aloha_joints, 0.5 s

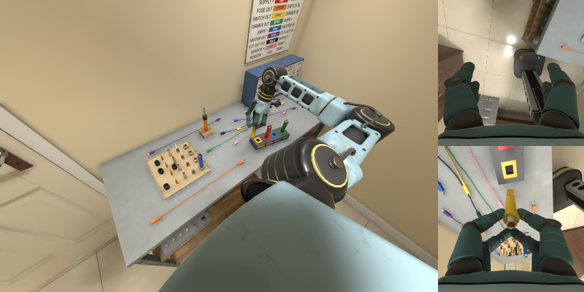R joints 115 116 -110 99 -89 90 21, 299 -566 163, 12 17 -98, -81 59 0, 14, tips 19 -15 130, 19 15 131, -19 6 127, -19 -6 127. L joints 134 67 -113 117 -67 98 -41, 391 269 327, 0 0 -100, 0 -100 0, 112, tips 19 66 131, 19 -66 131, -19 -66 131, -19 66 131. Torso joints 722. Base. Head -52 50. Camera 100 -62 618, 40 -51 -76, -78 -62 0
[2.343, 1.166, -1.981, 2.050, -1.171, 1.713, -0.719, 1.00, 0.019, 0.066, 0.131, 0.019, -0.066, 0.131, -0.019, -0.066, 0.131, -0.019, 0.066, 0.131, 2.008, 2.023, -1.917, 1.727, -1.552, 1.580, 0.366, 0.12, 0.019, -0.015, 0.130, 0.019, 0.015, 0.131, -0.019, 0.006, 0.127, -0.019, -0.006, 0.127, 0.722, 0.000, 0.000, 0.000, -0.901, 0.864]

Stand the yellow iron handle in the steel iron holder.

[2.343, 1.165, -1.980, 2.049, -1.171, 1.714, -0.719, 1.00, 0.019, 0.066, 0.131, 0.019, -0.066, 0.131, -0.019, -0.066, 0.131, -0.019, 0.066, 0.131, 1.977, 2.023, -1.938, 1.591, -1.544, 1.565, 0.079, 0.00, 0.019, -0.006, 0.127, 0.019, -0.001, 0.124, -0.019, -0.001, 0.124, -0.019, 0.001, 0.124, 0.722, 0.000, 0.000, 0.000, -0.899, 0.865]
